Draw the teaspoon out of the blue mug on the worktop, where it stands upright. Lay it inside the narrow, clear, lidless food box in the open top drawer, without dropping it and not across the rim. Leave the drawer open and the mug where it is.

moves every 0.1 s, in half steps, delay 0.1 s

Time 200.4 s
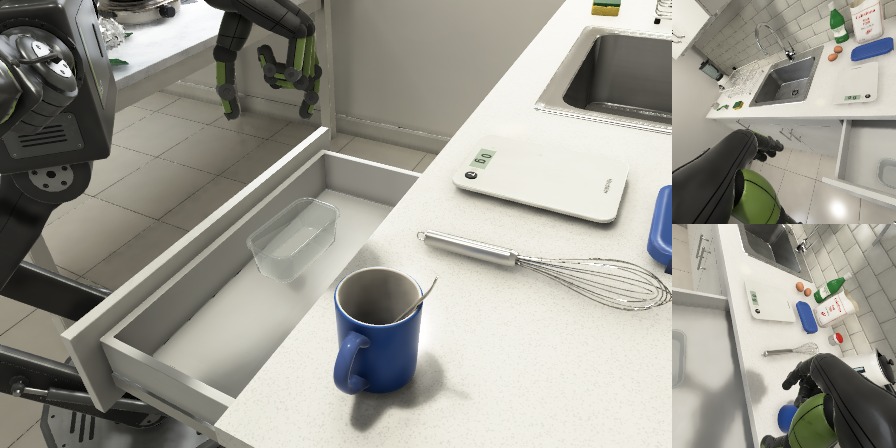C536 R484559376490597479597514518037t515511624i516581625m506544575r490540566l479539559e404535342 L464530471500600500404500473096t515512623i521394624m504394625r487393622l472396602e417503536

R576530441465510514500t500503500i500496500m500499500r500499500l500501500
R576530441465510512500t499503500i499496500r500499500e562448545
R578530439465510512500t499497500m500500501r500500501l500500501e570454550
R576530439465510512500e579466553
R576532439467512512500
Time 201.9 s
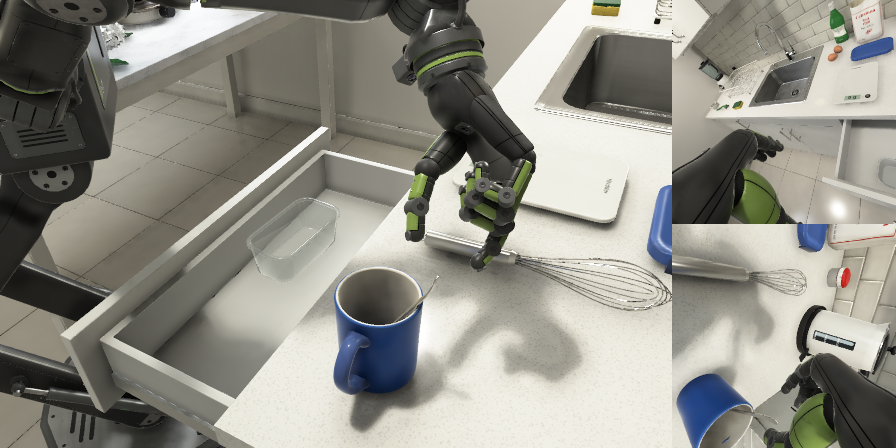C536 R523575342459562434590540482029t515516624i515577625m506544575r490540566l478540560e447521371 L464530471500600500404499473096t515512623i521394624m504394625r487393622l472396602e417503536

R486510485500498502500
R479516476498498502500t500511500i500489500
R477520472498498502500t501503499i501495499m500500499r500500499l500500499
R481516476t500502500i500497500m500500499l500499500
R486514483t500502499i500495499
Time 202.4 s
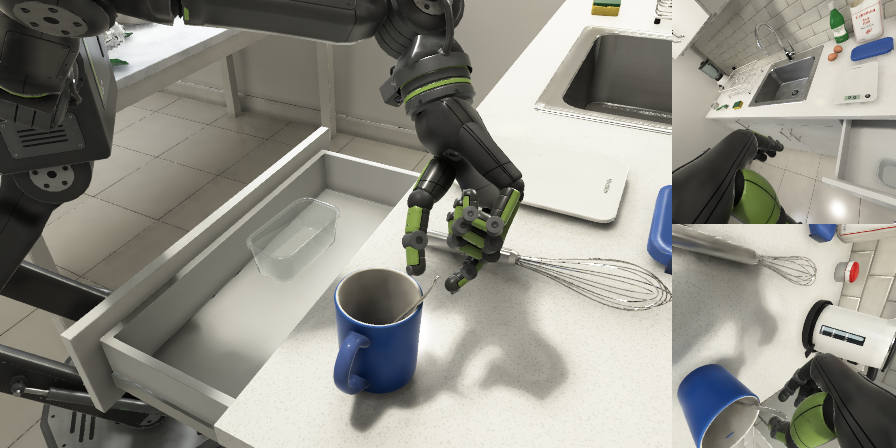C536 R519579336459561432589541483009t515529624i516564625m506544574r490540566l478540559e444522367 L464531471499600500404499473096t515512623i521394624m504394625r487393622l472396602e417503536

R491506491t500501500i499500500m500500501
R494500497t500503500i500496499m501500500l501500500
R496498500t500499501i500502501m500500501r500500501
Ri500500501
Rt500504500i501497500
Rt500505500i501494500
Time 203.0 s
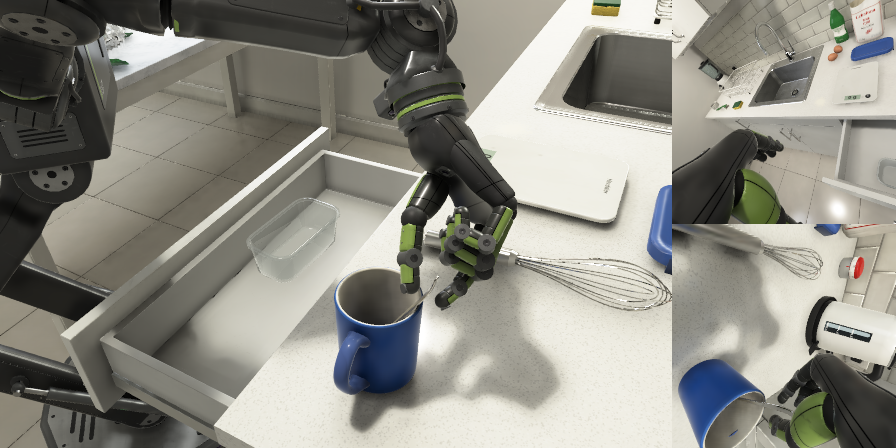C536 R518581334459561432589541483007t515531624i515562626m506544574r490540566l479539560e443523365 L464531471499600499404499473096t515512623i521394624m504394625r487393622l472396602e417503536

Rt500505500i501494500
Rt500504500i500495500
Rt500504500i500494500
Rt499504500i500495500
Rt500504500
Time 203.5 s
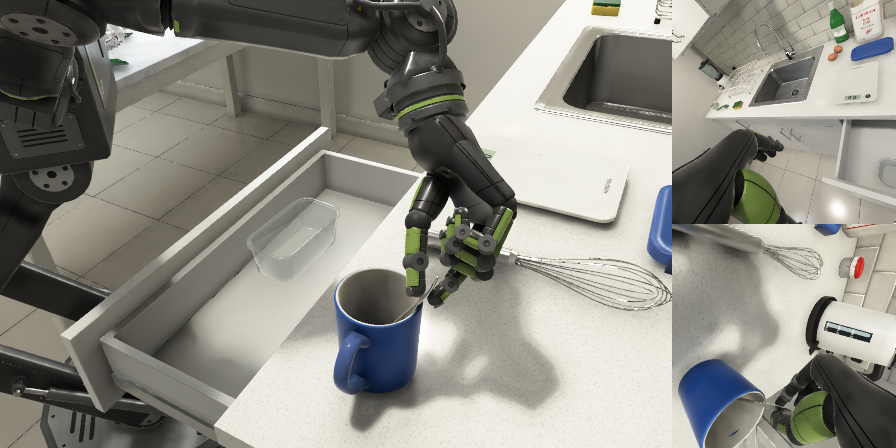C536 R518581334459561432589541483000t515537624i516555626m506544575r490540566l479539560e443523365 L464531471499600500404499473096t515512623i521394624m504394625r487393622l472396602e417503536

Rt500501499i501497499
Rt501506498i501494498m500500498r500500499l500500499
Rt501510496i501491497m500500497r500500497l500500497
Ri501494497m500500497l501500497
Rm500500497r500500497
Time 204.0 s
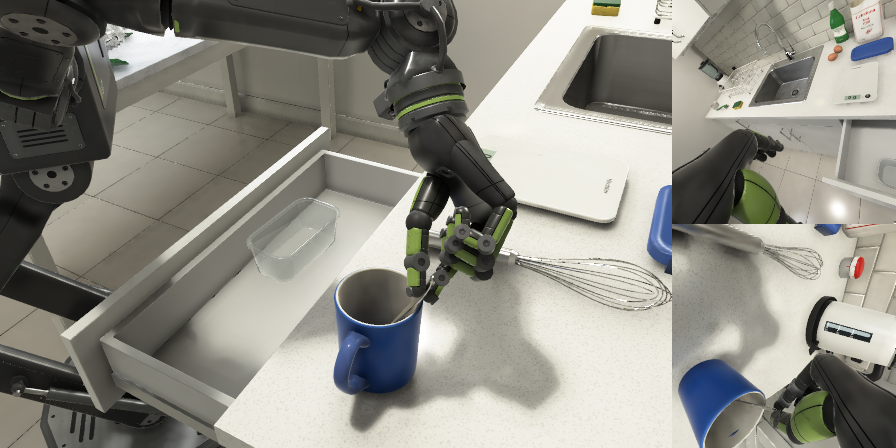C536 R518581334459561432589541483000t515537625i517550625m506544573r490540565l479539559e443523365 L464531471499600500404499473096t515512623i521394624m504394625r487393622l472396602e417503536

Rt501510497m500500497r500500497l501501497
Rm500500497
Ri501495498m500500497r500500497
Rm500500497r500500497l500500498
R496496502
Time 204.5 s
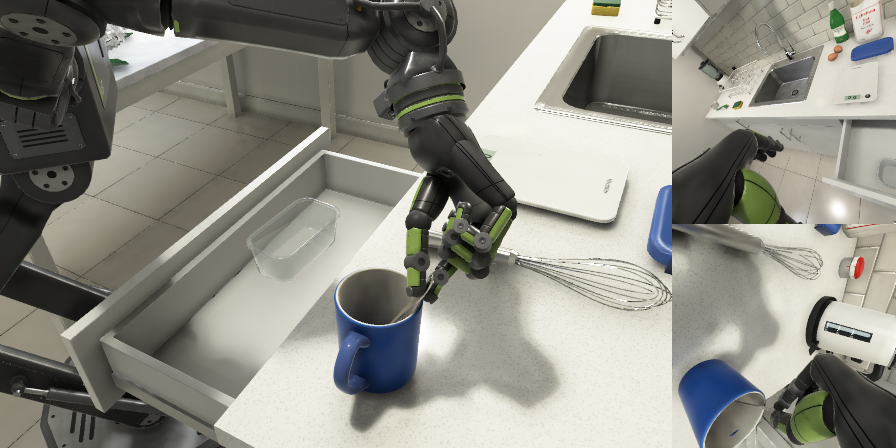C536 R518581334459561432589541483000t515537625i517549625m506544568r490540561l479540555e443523365 L464531471499600500404499473096t515512623i521394624m504394625r487393622l472396602e417503536

R494492503m500500497r500501497l500500498
hold
hold
Rt502511497i500496499m500501498r500501499l500501499
hold
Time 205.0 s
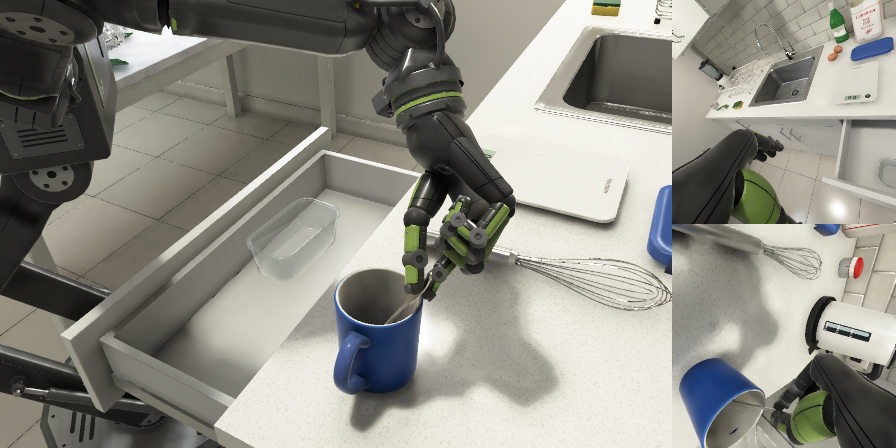C536 R517581334459561432589541483000t515537625i517549625m506544565r490541557l479540552e442523365 L464531471499600500404499473096t515512623i521394624m504394625r487393622l472396602e417503536

R498496502
R496482502i501494498r499501499l500501499
R494466503
R494444503
R492428503
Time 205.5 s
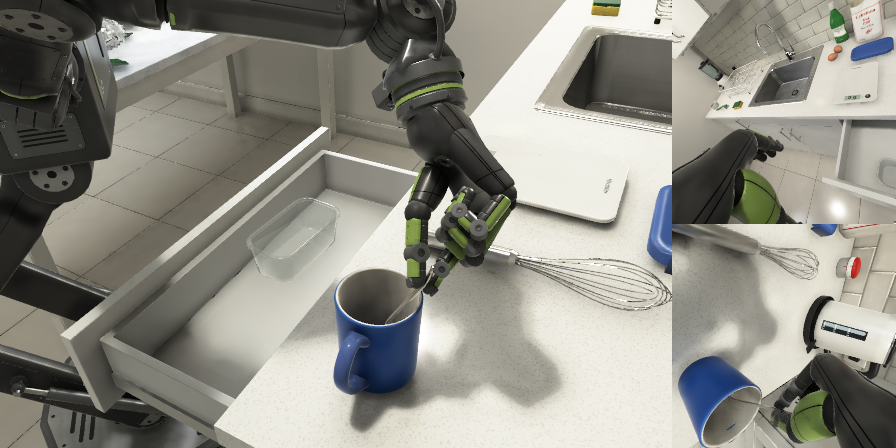C536 R517578334459561432589541483000t515538624i517551625m506545563r490542556l478541551e442522365 L464531471499600500404499473096t515512623i521394624m504394625r487393622l472396602e417503536

R492416503
R492414503
R492420503
R494434503
R496460500
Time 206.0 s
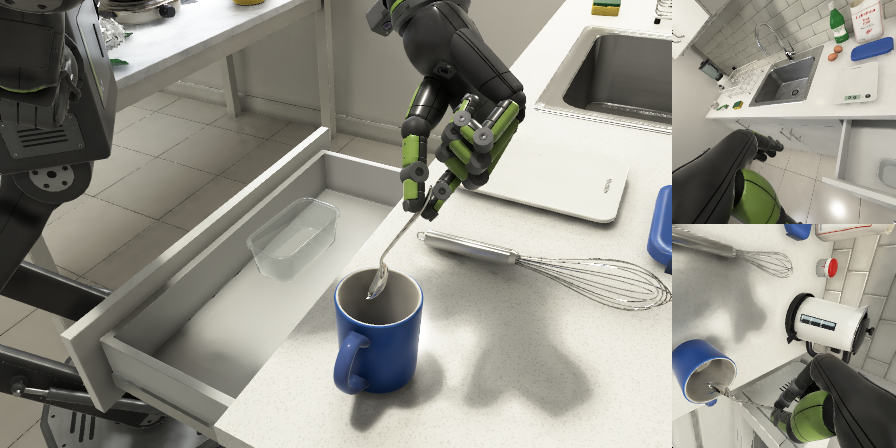C536 R516558335459561433590541483000t515538624i517551625m506545563r490542556l478542551e439516368 L464531471499600500404499473096t515512623i521394624m504394625r487393622l472396602e417503536

hold
hold
R496498502
R494496505
R488490519502504498500
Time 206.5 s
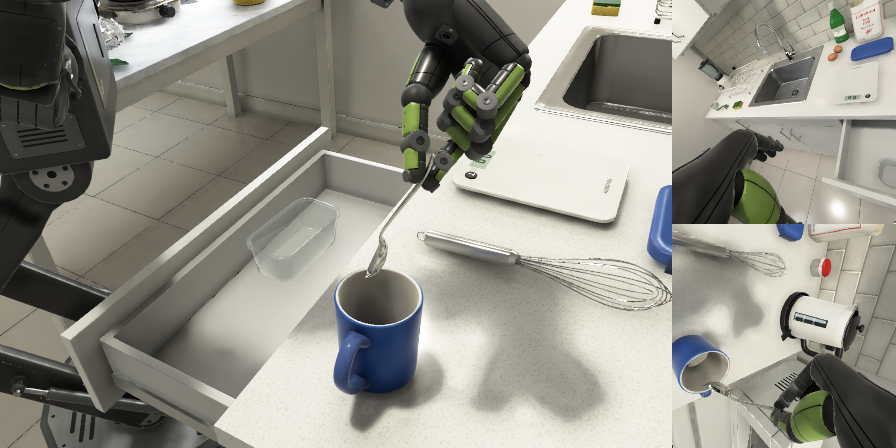C536 R516553335459561433589541483000t515538624i517551625m506545563r490542556l478542551e439515369 L464531471499600500404499473096t515512623i521394624m504394625r487393622l472396602e417503536

R478486537508510497500
R466490558513514492500e483494492
R460500573515520490500e476494487
R455518580515524488500e474492487
R451532584517526488500e472492487
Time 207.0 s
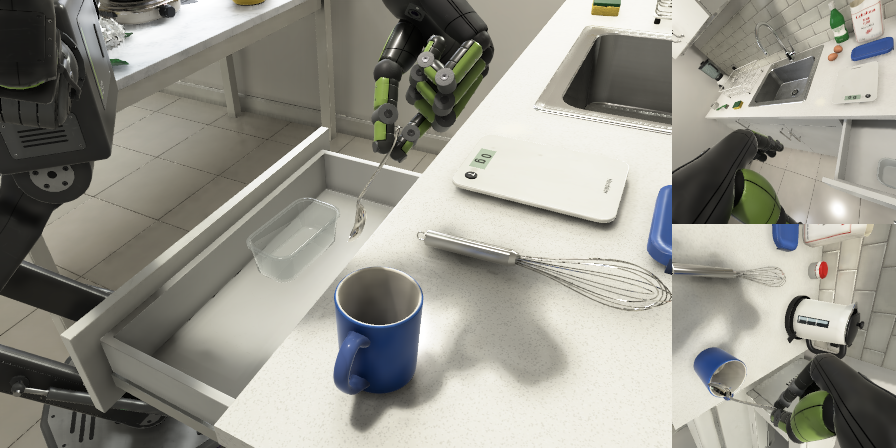C536 R510552346456568442589539477000t515538624i517551625m506545563r490542556l478542551e435513368 L464531471499600500404499473096t515512623i521394624m504394625r487393622l472396602e417503536

R451544584517526486500
R453548582517526486500
R455554580517524486500
R456556577514524484500
R456560575514524484500
